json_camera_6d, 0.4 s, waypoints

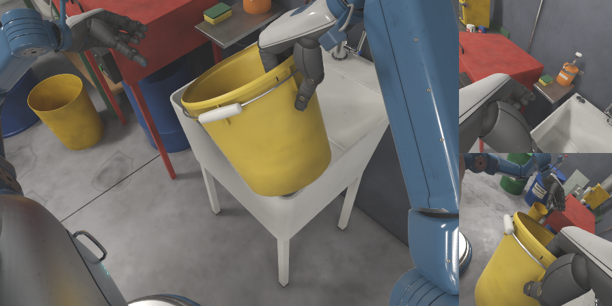R 114 -103 621, 15 65 75, -75 -42 52, 0, tips 22 48 177, 31 69 177, 6 68 175, -17 72 173, -38 85 155. L -239 -294 915, 83 26 50, 18 72 -67, 136, tips 21 15 175, 30 -148 177, 6 -149 178, -18 -150 173, -40 -147 146. Camera 1630, -10 -60 -79
{"right": {"position": [0.114, -0.103, 0.621], "rotation": [-0.648, 0.637, -0.417, -0.746, -0.421, 0.517], "gripper": 0.000, "thumb": [0.022, 0.048, 0.177], "index": [0.031, 0.069, 0.177], "middle": [0.006, 0.068, 0.175], "ring": [-0.017, 0.072, 0.173], "little": [-0.038, 0.085, 0.155]}, "left": {"position": [-0.239, -0.294, 0.915], "rotation": [0.529, -0.646, -0.550, 0.180, 0.719, -0.672], "gripper": 0.136, "thumb": [0.021, 0.015, 0.175], "index": [0.030, -0.148, 0.177], "middle": [0.006, -0.149, 0.178], "ring": [-0.018, -0.150, 0.173], "little": [-0.040, -0.147, 0.146]}}

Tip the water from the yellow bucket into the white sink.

{"right": {"position": [0.191, -0.129, 0.618], "rotation": [-0.732, 0.587, -0.346, -0.605, -0.327, 0.726], "gripper": 0.000, "thumb": [0.025, 0.087, 0.161], "index": [0.027, 0.052, 0.170], "middle": [0.006, 0.063, 0.173], "ring": [-0.017, 0.068, 0.171], "little": [-0.038, 0.081, 0.154]}, "left": {"position": [-0.239, -0.294, 0.916], "rotation": [0.529, -0.646, -0.551, 0.179, 0.719, -0.671], "gripper": 0.136, "thumb": [0.021, 0.015, 0.175], "index": [0.030, -0.148, 0.177], "middle": [0.006, -0.149, 0.178], "ring": [-0.018, -0.150, 0.173], "little": [-0.040, -0.147, 0.146]}}
